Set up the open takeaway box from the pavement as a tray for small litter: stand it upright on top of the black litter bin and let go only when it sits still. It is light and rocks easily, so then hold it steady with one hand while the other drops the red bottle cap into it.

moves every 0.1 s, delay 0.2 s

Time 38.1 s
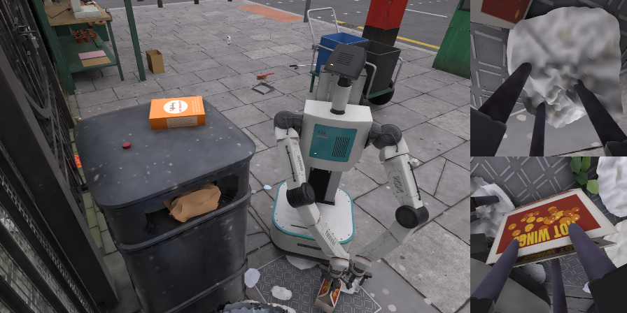C537 R631876454500600499497499400076e580738488 L675905473499600499474501597077e703748468

L500506501501500499490
L500506501501500499490
L501506501501500500490
L501506500501500500490
L501506500500500500490
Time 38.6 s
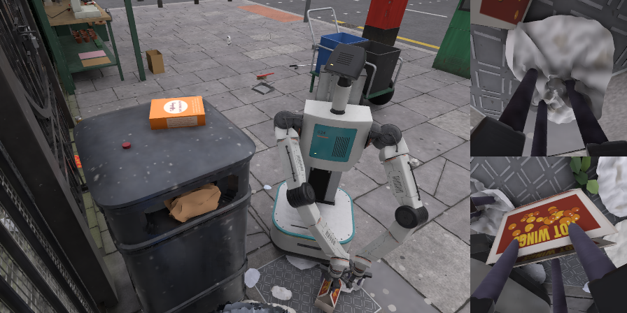C537 R631876454500600499497499400076e580737488 L675905474500600500474500597054e703748468

L499506500500500500490
L500506500500500500490
L500502500500500500490
L501501500500500500490
R500502500 L499504499500500500490
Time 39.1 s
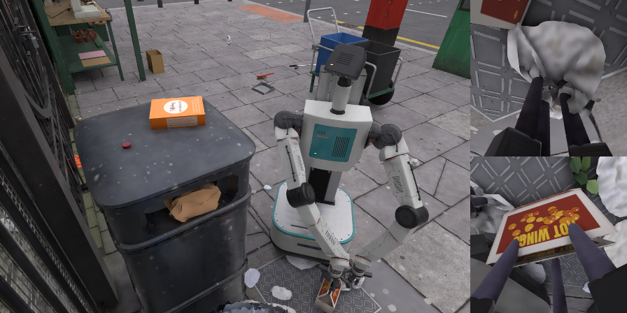C537 R631876454500600499497499400076e580737488 L675905474500600500474500597028e702748468

L500503498500500500491
L500502499500500500493
R500502499 L500502499500500500495
L500503499500500500495
L495499499501500502495
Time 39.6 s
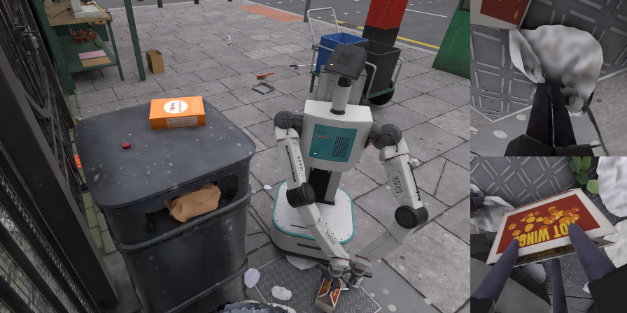C537 R631876454500600499497499400076e579737488 L675905474500600500474500597009e702748467

L485491499502500506500
L476484498502500510500
L471480498503500512500
L471477500504499513500
L473473502504500514500
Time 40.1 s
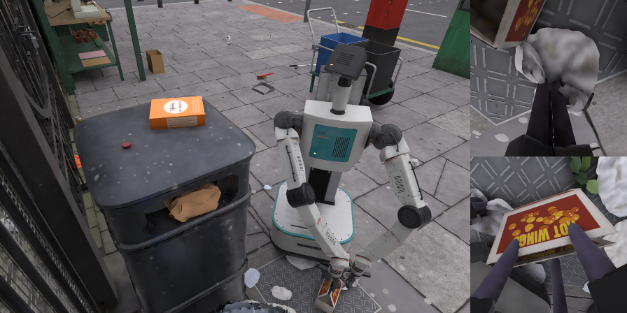C537 R631876454500600500497500400075e579737488 L667899473490599502474495597009e706744465

L476471504504500515500
L480469505505500515500
L483467505504500515500
L487466505504500513500
L491466504504500512500
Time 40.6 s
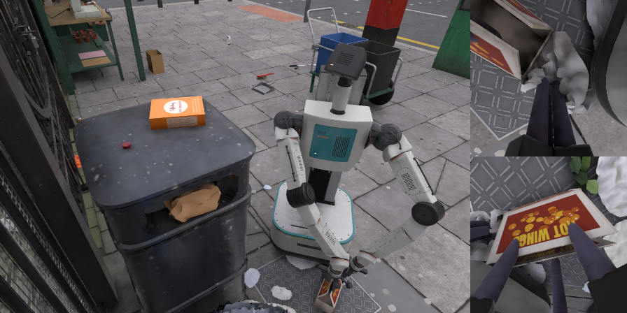C537 R631876454500600500497500400075e579737488 L655885475467594509477483596009e715736463

L494465504503500510500
L496465503503500509500
L498465503503500509500
L506469505
L519478508
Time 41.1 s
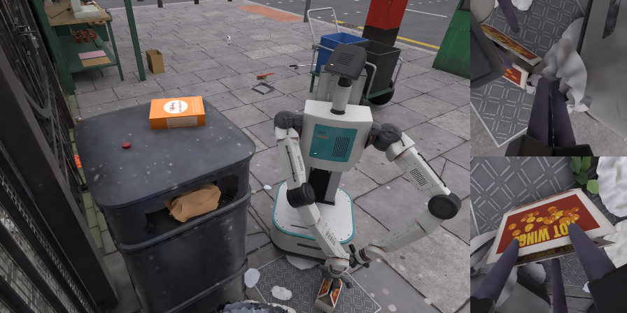C537 R631876454500600500497500400075e579737488 L650862477447583514481473594009e729721462

L528492508499500495500
L532508504498501489500
L531520499497501486500
L528528495496500485500
L525533493496500485500e500519509
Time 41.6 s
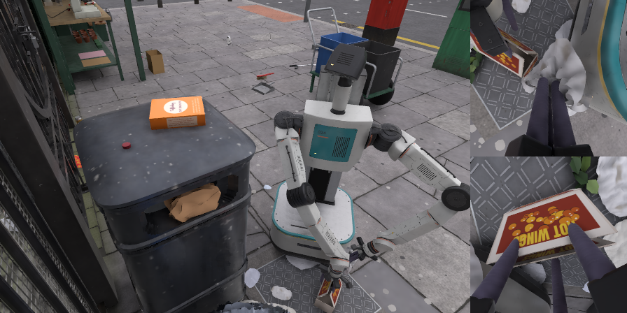C537 R631876454500600500497500400075e579737488 L662856480453587513480476595009e737715464

L522534492496500485500e495522507
L519534493496500486500e490523504
L516535494496500487500e486524503
L511536496497500489500e482526503
L506537498497500491500e479528504
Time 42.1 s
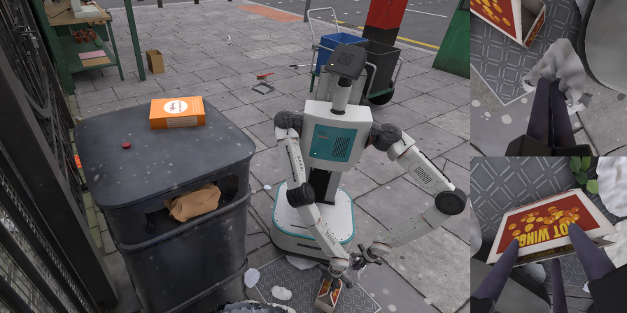C537 R631876454500600500497500400075e579737488 L674872477476597507476487596009e734724466

L503537499498500493500
L501536499498499494500
L500534500498500494500
L500530500498500495500
L500525499499500496500
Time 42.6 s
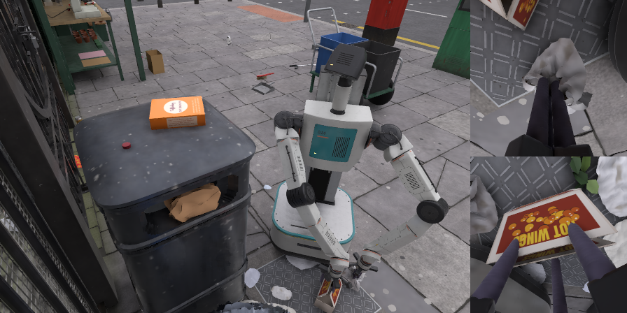C537 R631876454500600500497500400075e579737488 L677892476492600502474496596009e720739468

L500520500499500497500
L500514500499500498500
hold
hold
hold
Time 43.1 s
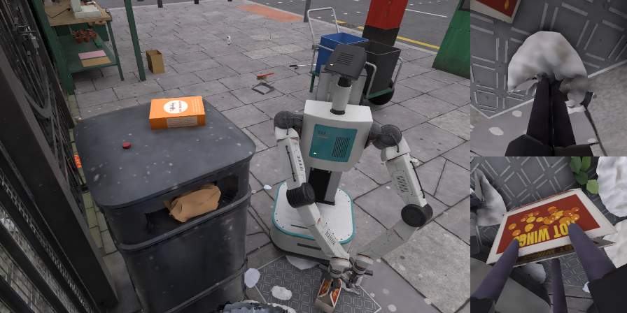C537 R631876454500600500497500400075e579737488 L677904476499600500474500596009e710749471

hold
hold
L500502501
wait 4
L500502500501500500540
L500502500501500500540
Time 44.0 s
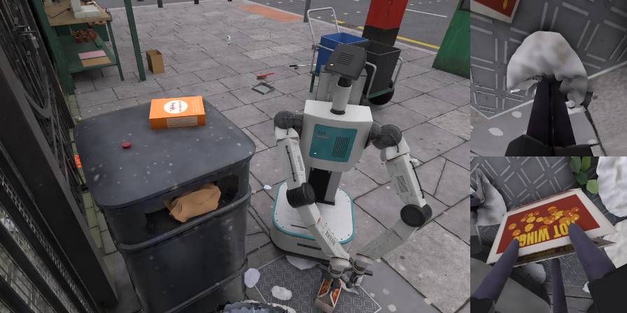C537 R631876454500600500497500400075e579737488 L677904476500600500474500596009e710749472

L500501500500500500540
L500501500500500500540
L500502500500500500540
L500502499500500500531
hold
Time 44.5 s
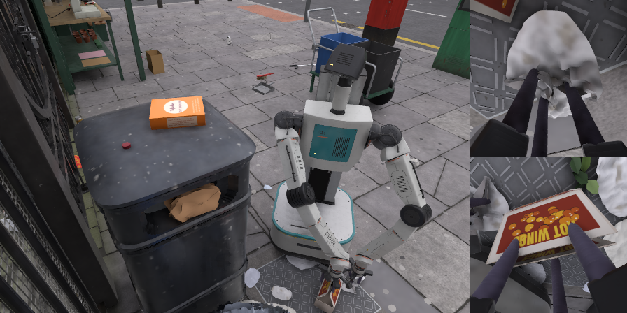C537 R631876454500600500497500400075e579737488 L677904476500600500474500596054e710749471

hold
R500498500 L500496500
R500489500e488490492 L500485500
R500480499e483484488 L500474499
R500474499e485476484 L500466499
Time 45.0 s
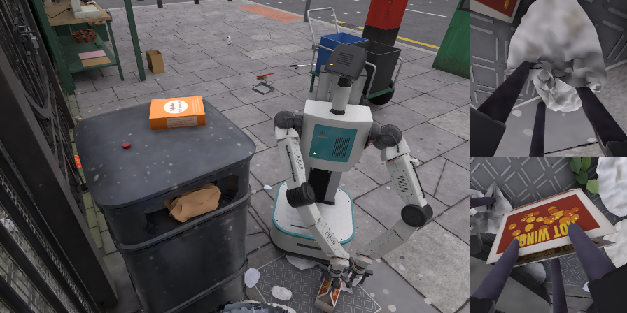C537 R631874454500600500497500400075e579737488 L677903476500600500474500596080e710749471

R501472499e488472483 L500464500
R500474499e489474486 L500466500
R500480500 L500475501
R500491500 L501489501
hold
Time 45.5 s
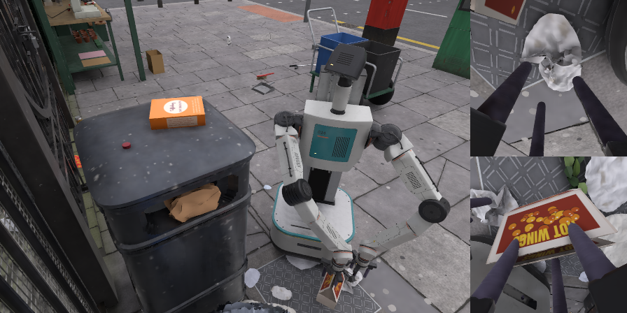C537 R631860454500600499497499400075e572725480 L677884476500600500474500596080e722736466

hold
hold
R501501499500500500496
hold
hold
hold
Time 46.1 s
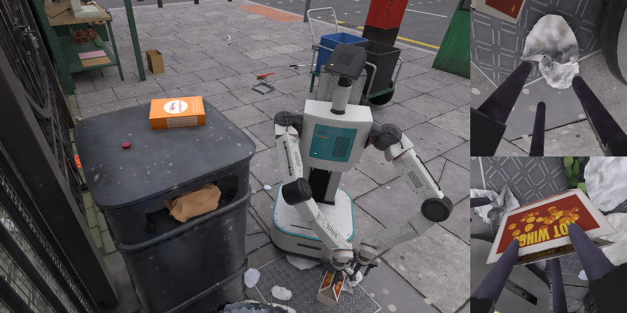C537 R631858454500600499497499400075e571722479 L677882476500600500474500596080e724734466

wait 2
R500501500 L500501499
R500499500 L500498499
R500495499e498492499 L500495500e501494500
R500492499e499489500 L500492500e500490501
R500489500e499486500 L500490500e500487501
R500487500e499484500 L500487500e500485500
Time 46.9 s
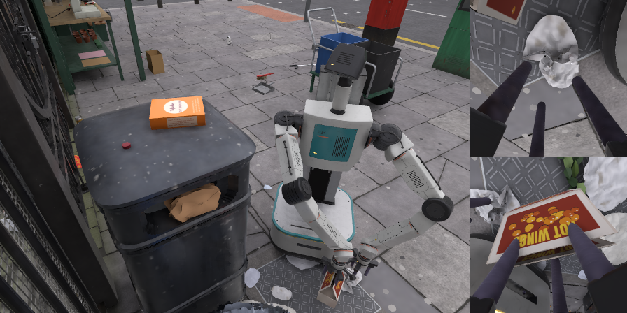C537 R631857454500600499497499400074e571721479 L677880476500600500474500596080e724732466

R500484499e499480499 L500483500e501482500
R501480499e499477499 L500480500e502479500
R501478500e498475498 L500478499e502477500
R500475500e497473497 L500476499e503475499
R500477500e497474498 L501478500e502477499
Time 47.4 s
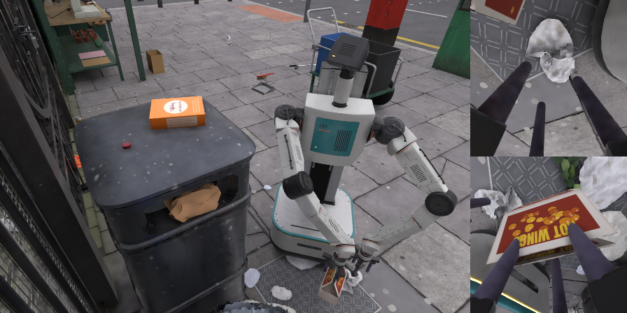C537 R631848454500600499497499400074e571712479 L677871476500600500474500596080e725723466

R500481499e499478499 L501481500e500479500
R500482499e499478499 L500481500e500479500
R501481500e499478499 L499481500e500480500
R501481500e498478499 L500481500e501480500
R500482499e499479499 L500483500e500481500
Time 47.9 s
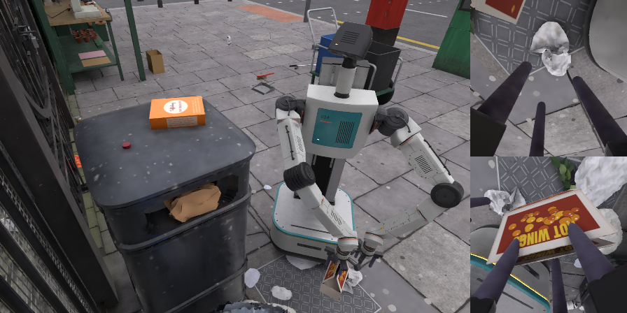C537 R631835454500600499497499400074e571699478 L677858476500600500474500596080e725710466

R500483499e499480500 L500484500e499482500
R500482499e499479499 L500482500e500480500
R500482500e499478499 L500481499e501480500
R501482500e499479499 L501482499e500480500
R501481499e498478499 L501482500e500480500
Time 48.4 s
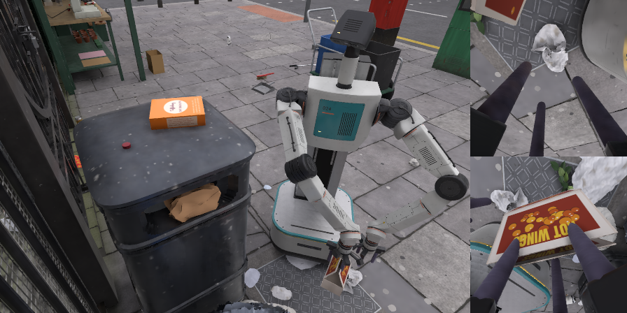C537 R631824454500600499497499400074e571688478 L677847476500600500474500596080e725699466

R500481499e498478499 L500481500e501480500
R500482499e498479499 L500482499e501480500
R500482499e498479499 L500482499e500481500
R500482499e499479499 L500482500e500481500
R501482499e499479499 L500482500e500481501
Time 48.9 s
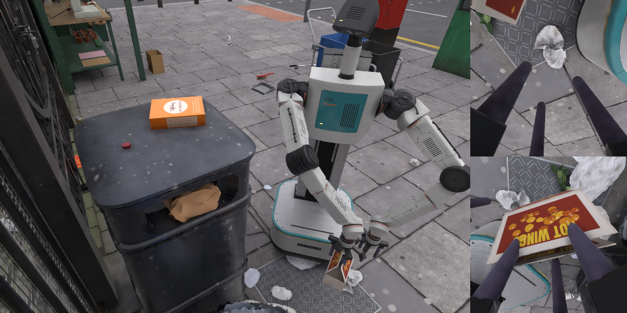C537 R631811454500600499497499400074e571675478 L677835476500600500474500596080e725686466

R501482500e499479500 L500483500e500481501
R500481500e498477499 L501481499e500479500
R500481499e498477499 L500481499e500479500
R501480499e498477499 L500480499e501479500
R501481499e498478499 L500481500e500480500
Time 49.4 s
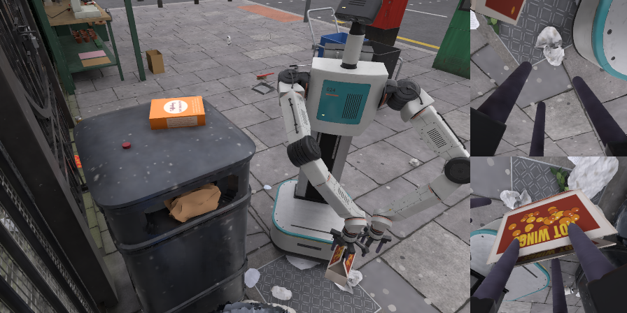C537 R631801454500600499497499400074e571666478 L677825476500600500474500596080e725677466

R500481499e498477499 L501481499e500479500
R500480499e498477499 L501481500e500479500
R500480499e498477499 L500480500e501479500
R501481499e499477499 L500480499e501480500
R501483499e499479499 L500483499e500481500
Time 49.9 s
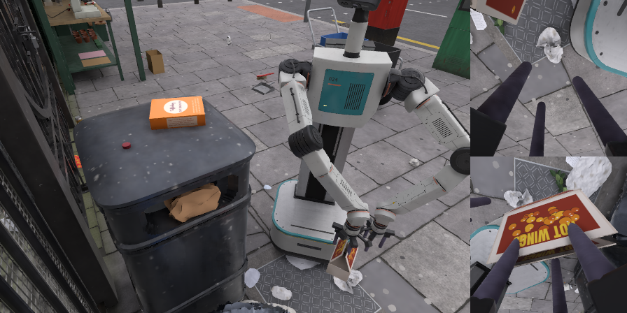C537 R631790454500600499497499400074e571654478 L677813476500600500474500596080e725665466

R500483499e498479499 L500484500e500482500
R500482500e498479499 L500483500e500481500
R501481499e498478499 L501481499e501479500
R501481499e498478499 L501481499e501480500
R501482499e498478499 L500482499e500480500
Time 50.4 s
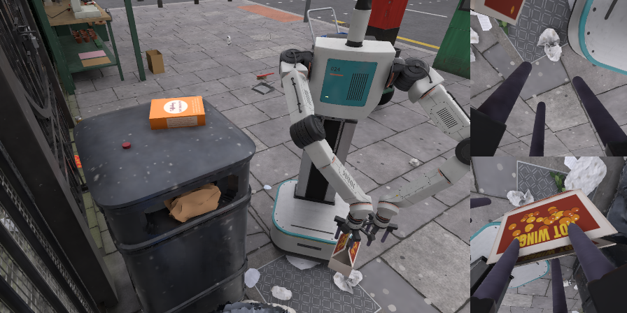C537 R631779454500600499497499400074e571643478 L677802476500600500474500596080e725655466

R500482499e498478499 L500482499e500481500
R500482499e498479499 L500482500e500481500
R500483499e498479499 L500483500e500481501
R501484499e499480500 L500483499e499481501
R501485499e499481501 L501485499e498482501
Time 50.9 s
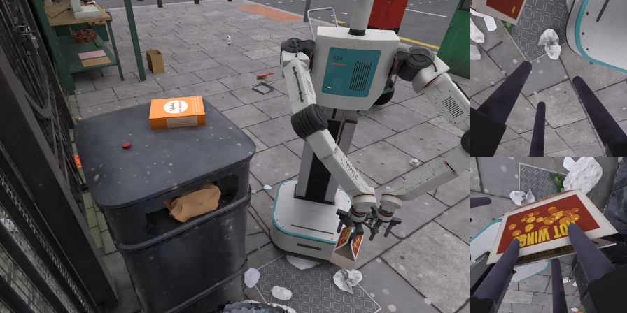C537 R631768454500600499497499400074e571632478 L677791476500600500474500596080e725643466

R501487499e499484501 L501488499e498485501
R501491499e498487500 L501491499e499489500
R501494499e498490499 L500494499e500492500
R500497499 L500497499
hold
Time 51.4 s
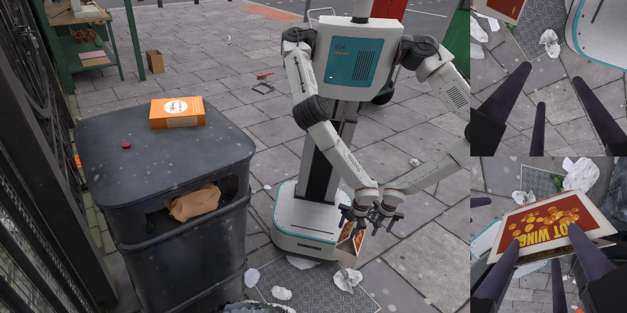C537 R631759454500600499497499400074e572624479 L677783476500600500474500596080e724635466

hold
R501500498
hold
hold
R496483497500503500500 L501501500500500500532
R490464496500506500500
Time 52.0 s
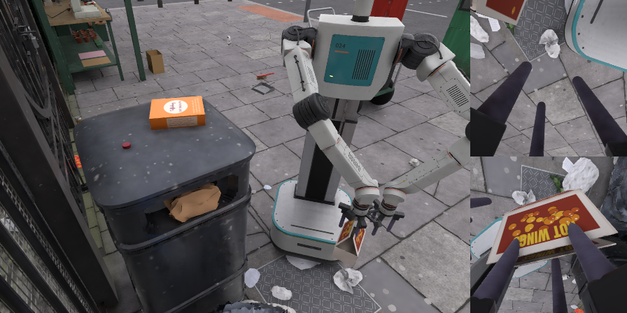C537 R631758454500600499497499400074e572623479 L677782476500600500474500596080e724634466

R487454495501507500500e477455485
R487451495501507500500e474454489 L500501499
R486449495501508501500e475453492
R486448495501508501500 L500498498
R487449495501508500500 L501484493501500503500
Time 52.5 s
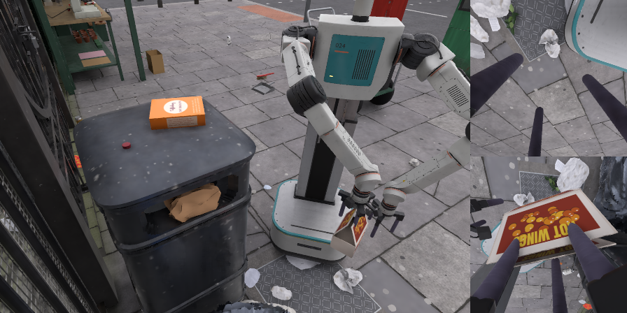C537 R625736452500600499485499401074e563605473 L677782476500600500474500596112e724634466

R487449494501508500500e477455501 L501467486502500505500e511486496
R487449495501508501500e476457504 L501457482502500507500e525461494
R486449495501508501500e477457507 L501452481502500508500e527456496
R486450494501508500500e477458509 L501452481503500508500e526456500
R488451495501508500500e478461512 L501454481503501507500e524460505
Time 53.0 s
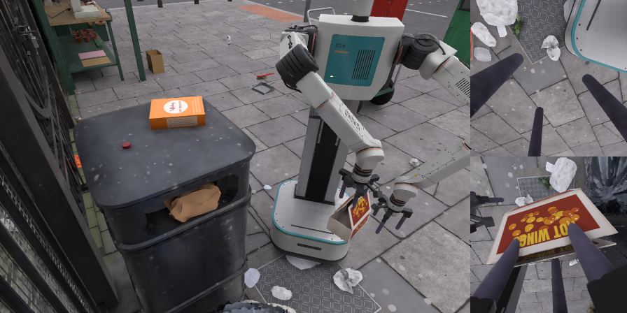C537 R618707450500600499470499405074e552580473 L677766470492600502474496596112e732622464

R488453495501507501500e480464513 L501455481503501507500e522462507
R488455495501507500500 L501457482503500507500
R488456494501507500500 L500457482503500507500
R489457495501507501500e482470517 L501458483502500506500
R489455495501507501500e482472518 L502457482502500506500
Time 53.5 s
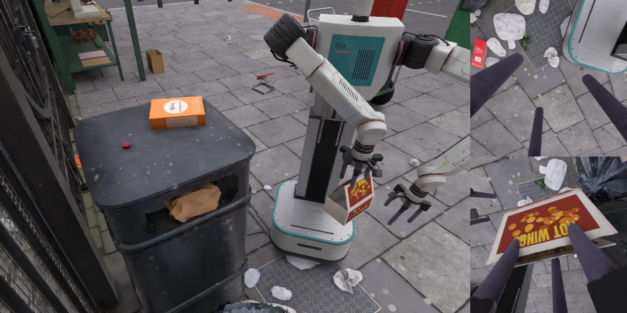C537 R610680448500600500457500410074e542559479 L677740461479598506475489596112e745600467

R488452494500507500500e480469522 L502454481503500507500
R487450494500508500500e482469523 L501452480503501508500
R486450495501508500500e483472524 L501451480503501508500e525492534
R487450494501508500500e485473525 L500451480503500508500e521497533
R487450493501508501500e487474525 L500451479503500508500e517499529
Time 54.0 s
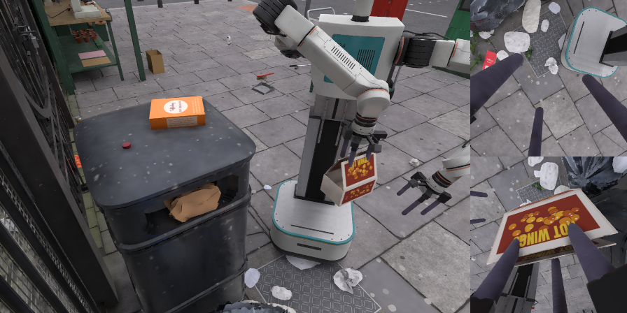C537 R603653446500600500444500417074e533543489 L678714451466594509478483596112e757587479

R486450493501508501500e488476526 L500451479503501508500e513500524
R485451494501508500500e488477527 L499451480503501508500
R482451495500508500500e487479527 L497450480504500508500
R478452495500508501500e486481528 L494450480504500508500
R475456495501508501500e487484528 L491451481503501509500
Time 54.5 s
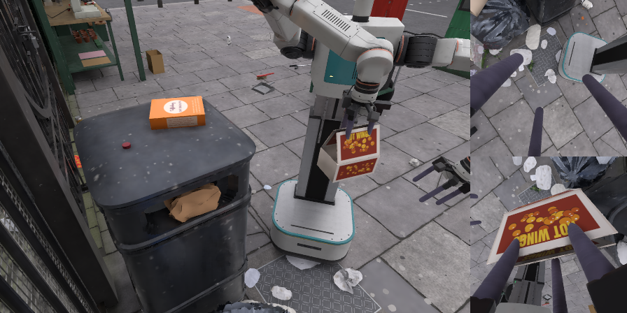C537 R594624443500600500432500427074e527529502 L677686441452587513481475595112e766586495

R470458495501509500500e485487528 L489450481503501509500
R465462496501509500500e482489529 L487450482503500509500
R461466498500509501500e481492528 L483451483503500510500
R457471499500508501500 L481452484504501510500
R454477498501508501500 L479453485504500510500
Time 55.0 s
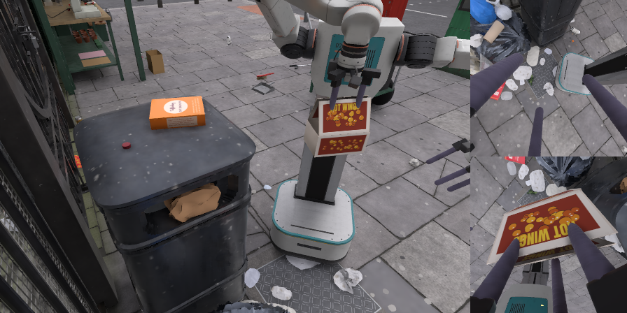C537 R577600442501600501421501439074e521521515 L671657431439577518486468594112e767584495

R451483499501508501500 L476453485503500511500
R449488500500507501500e475506525 L474455487503501511500
R448492501500506501500e473510523 L471455488503500510500
R448497501501506500500e476511522 L468457489503500510500
R447500502501506500500e477511521 L467458489503500511500
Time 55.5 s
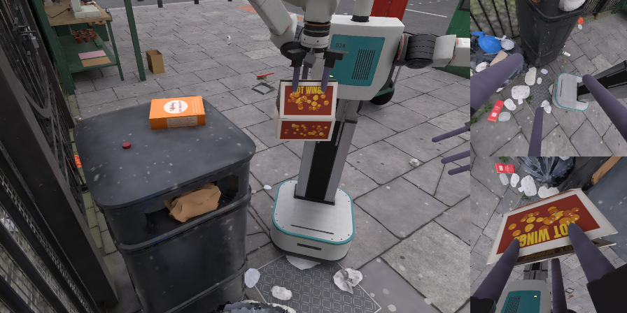C537 R547588443500600501412500452074e508522530 L655627423424561523495460591112e761575486

R448503502500506501500e477513521 L466460490503500511500e487490483
R448503502500505501500e479514519 L465461491503500511500
R448504502500505501500e481515517 L464463492503500511500
R448503502500505501500e482514516 L464465492503500510500
R448503502500506501500e484514514 L465469494503500509500
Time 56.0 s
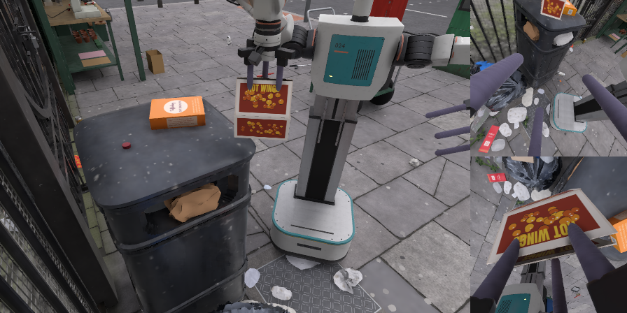C537 R520589445501600501408501461074e499527537 L637606419415545526503455589112e755570478

R447504503501506501500e485514512 L469473495503500509500
R448504502501505501500e487514510 L474477495502500508500
R450503502500505501500e488514508 L481482495502499506500
R454504502500505501500 L491492497
R459506502500504501500 L499499499500500501500
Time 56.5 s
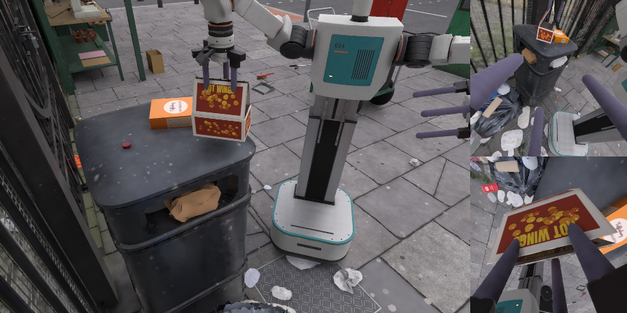C537 R490591446500600501404501471074e492533541 L619590417409531528511452587112e746565470

R467512501500503501500 L502501499
R477519500500502500500
R487523499
R495521498500501501500e490514505
R499517498
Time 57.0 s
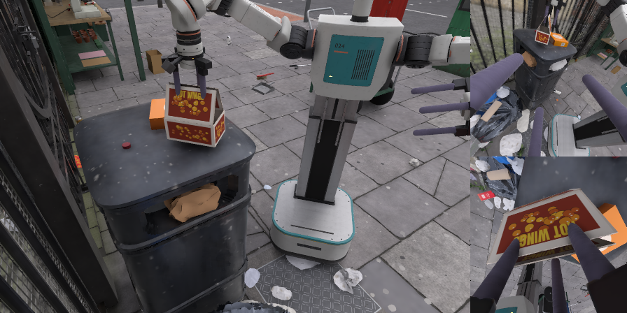C537 R471597448501600501403501477074e489539542 L618588417409529528511452587112e745565469

R501511498
R502505499
hold
R501503498
hold
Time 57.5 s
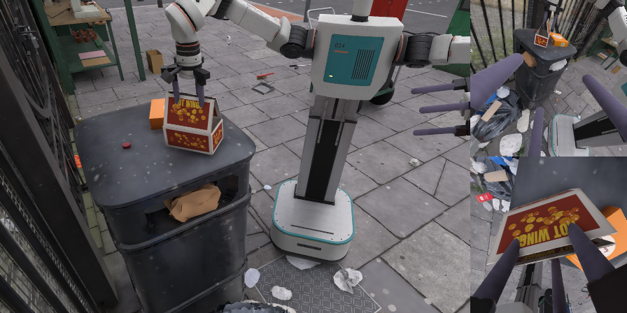C537 R470603448500600501403500478074e486543543 L618588417408529528511452587112e745565469

hold
hold
L500501496
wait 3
R501503498500500500531
hold
hold
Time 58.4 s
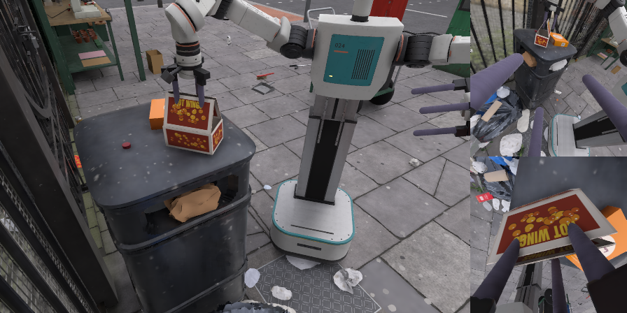C537 R470603448500600501403500478074e486543542 L618588416409529528511452587112e745565468

hold
hold
L502501498
R501495499 L495501499
R501481498 L478502502500500501500
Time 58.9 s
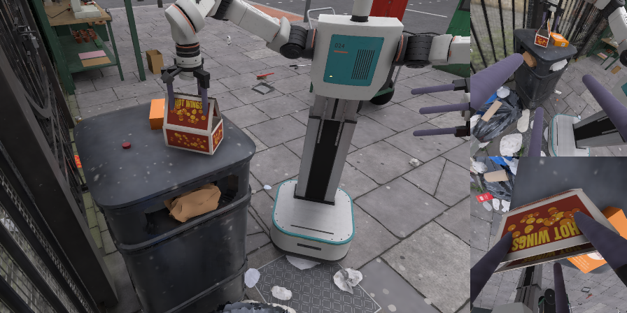C537 R470604448500600501403500478105e486543543 L618588416409529528511452587112e745565468

R497469497 L463502505501500502500
R488462495499500500500 L455502507501500503500
R476466493497501501500 L451502507501500503500
R464477490495501502500e499505493 L450501507501499503500
R455489488494501503500e495513491 L450501507501499503500
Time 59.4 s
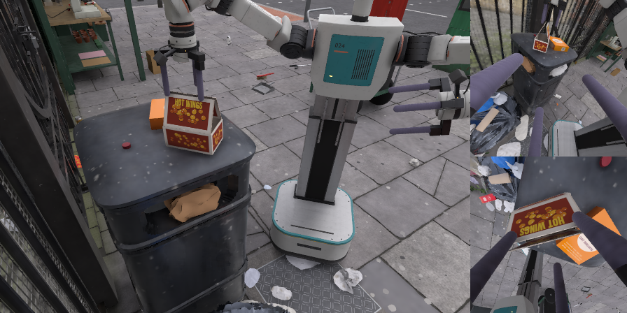C537 R466589447500600499402500478105e489538541 L601589419408526529513452586112e738564463

R451498487493501503500 L450502506501500503500
R451505487493501503500 L451502506501499503500
R453514488493501503500 L452501507501499503500
R457522489493501503500 L452500507501499503500
R463531490494501503500 L451501507501499503500
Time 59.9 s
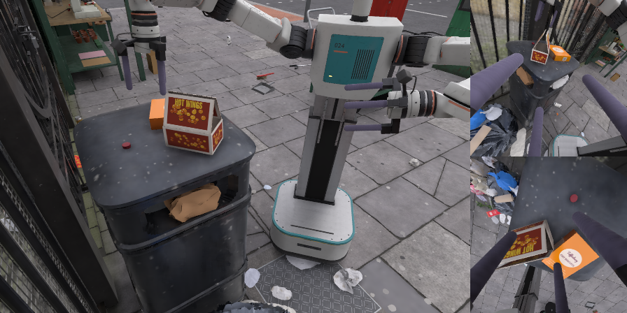C537 R440586441496599487402494480105e490542533 L572589424407521529516451586112e721563452

R469538491495501503500 L450501507501500503500
R475541493496501503500 L451501506500500503500
R479539494496501502500 L451501506501499503500
R482535495497501501500 L451500507501499503500
R485530495497501501500 L452501507501499503500
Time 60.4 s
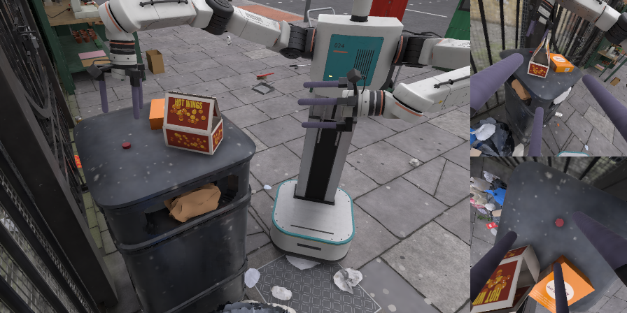C537 R422604437492597478402488483105e487552528 L544589429406516530519451585112e699566444

R488526495498500502500 L451501507501499503500
R491520497499500502500 L452501507501499503500
R497511498499500501500 L455501506501499503500
L458501505
L462500505500499502500
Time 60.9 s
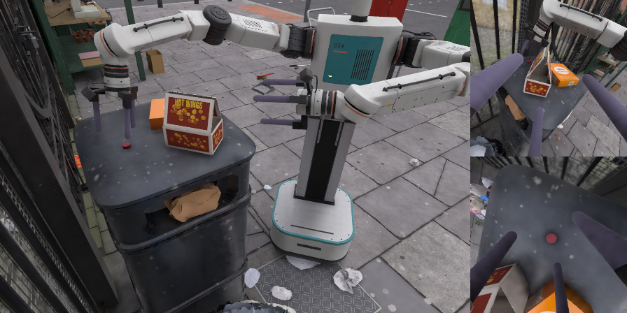C537 R414618435490596475402486484105e485560525 L516589434405511530521450584112e674571442

L468500504500499503500
L473501502
L479501501501499501500
L490501500
hold
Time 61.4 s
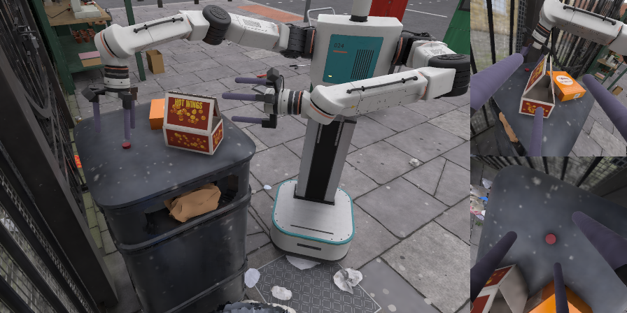C537 R414618435490596474402486484105e485560526 L496589437405507530522450584112e652576446

hold
hold
hold
hold
R503501500e497509498
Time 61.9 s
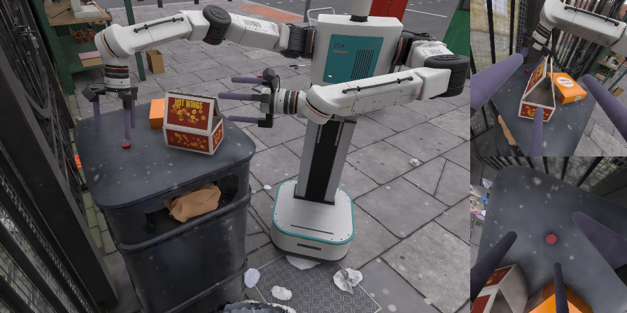C537 R414618435490596474402486484105e485560526 L495589437405507529522450584112e652577446

hold
hold
hold
hold
R502514499500500500460 L489504502
R502527499500500500460 L477507506
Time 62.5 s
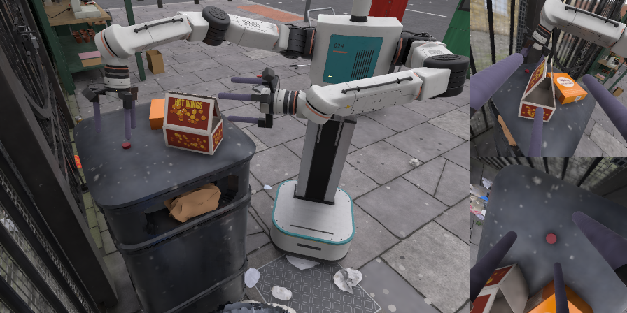C537 R414618435490596474402486484105e484561527 L495589437405507529522450584112e652577446

R500529499500500500460 L471510510
R500524499500500500460 L472510509
R502517498500500500475 L477508507
R503511498 L481505506
R504505498 L485505504
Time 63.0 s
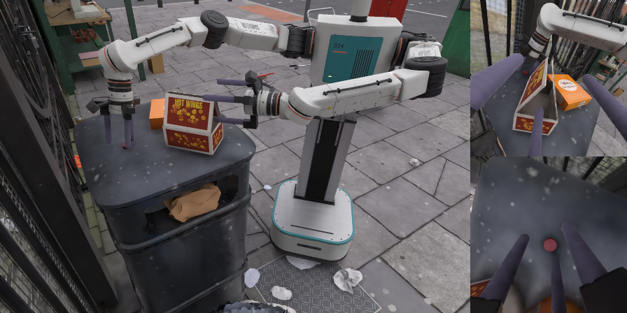C537 R414629435490596474402486484065e483564527 L483592441405507530522450584112e640580451

L488505503
L493504501
hold
hold
hold
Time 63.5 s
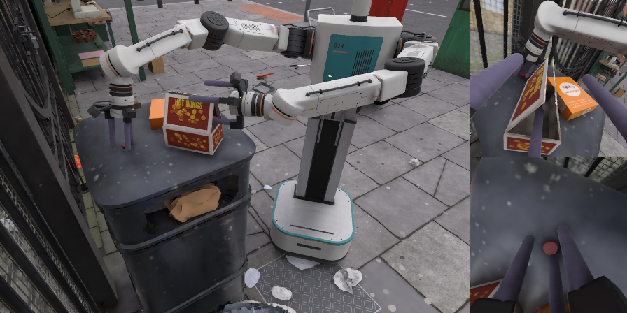C537 R414631435491596474402486484047e483565527 L475594444405507530522450584112e630582457

hold
hold
hold
L502501499
hold
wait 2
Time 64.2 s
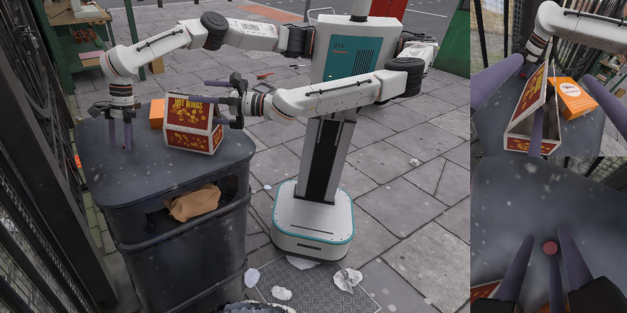C537 R414631435491596474402486484047e483565527 L475594444405507529522450584112e630582457

R502504499500500500490 L501501499500500500460
R502504499500500500490 L501501499500500500460
R502504499500500500490 L501501499500500500460
R501503498500500500487 L501502499500500500460
L501502499500500500467
hold
